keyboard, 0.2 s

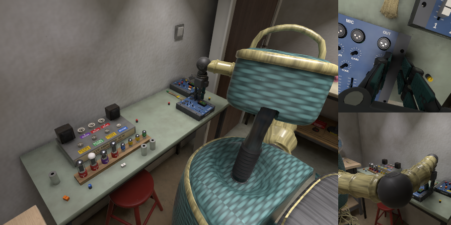R 230 684 1136, 1 100 1, 69 -1 72, 23. Base. Camera 741, 3 59 81, 100 -5 0

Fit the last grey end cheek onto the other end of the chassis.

> z15
